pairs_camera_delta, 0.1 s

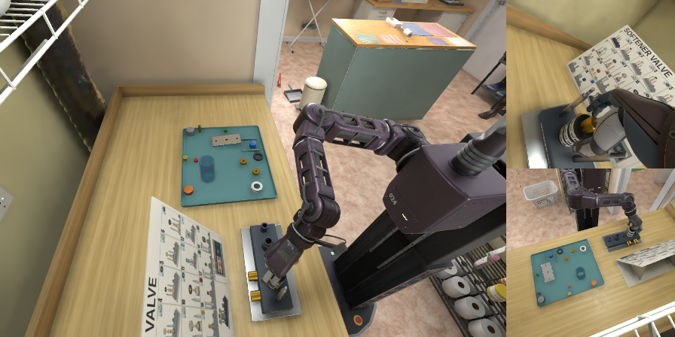R 63 257 586, -9 64 76, -73 47 -49, 51, tips 13 7 105, 20 71 105, 5 71 105, -8 35 51, -18 33 46. Base. Camera 723, 9 -65 -76

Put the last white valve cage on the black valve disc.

position x=+0 y=-2 z=-2 grip=-1 thumb thumb_x=+0 thumb_y=+0 thumb_z=+0 index index_x=+0 index_y=+1 index_z=+0 middle middle_x=+0 middle_y=+1 middle_z=+0 ring ring_x=+0 ring_y=+0 ring_z=+1 little little_x=+0 little_y=+0 little_z=+1 | base forward=+0 left=+0 turn_left=+0.0
